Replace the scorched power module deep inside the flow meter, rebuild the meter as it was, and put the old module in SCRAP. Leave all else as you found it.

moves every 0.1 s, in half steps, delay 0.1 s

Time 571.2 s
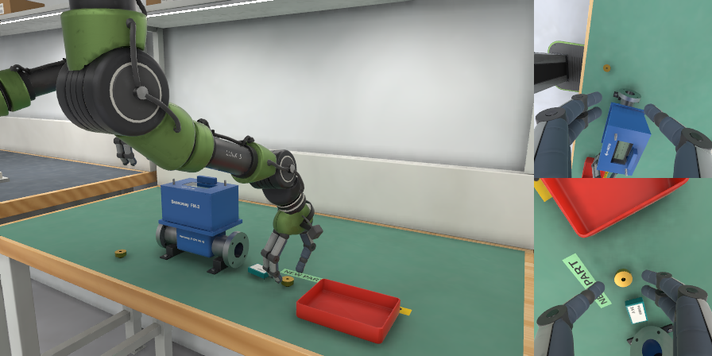C512 R513586450492600504421496439067t500458645i512542647m488541647e454498373 L423537498500600500538500593057t500538645i512463647m488463647e356498422

R448388536500488498500t500474500i500522500m500522500
R439388539498488498500i500516499m500517499
R437386543498488498500
R435386541500488498500
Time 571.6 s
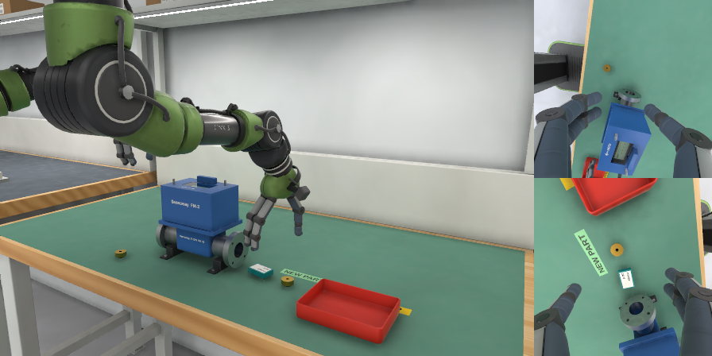C512 R506570455493600503424497435120t500430646i512567647m488566647e452498370 L423537498500600500538500593057t500538645i512463647m488463647e356498422

R435388543500488498500m500502500
R433392545500486498500i500501500
R424402552498484496500
R413416557498484496500
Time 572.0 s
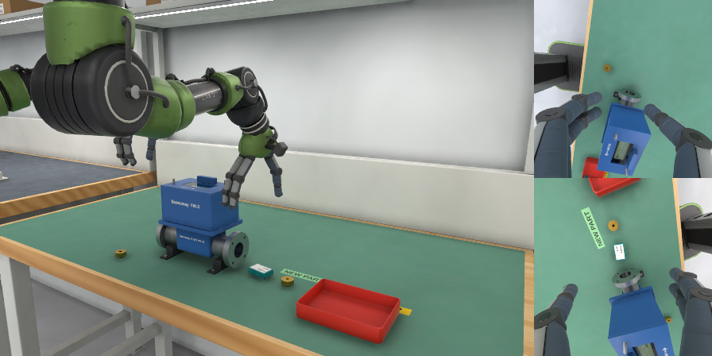C512 R493548464495600502430498428126t500428645i512571647m488572646e453498370 L423537498500600500538500593057t500538645i512463647m488463647e356498422

R402440565498482496500
R395462571500480496500
R391482574498478496500
R396496569498480496500
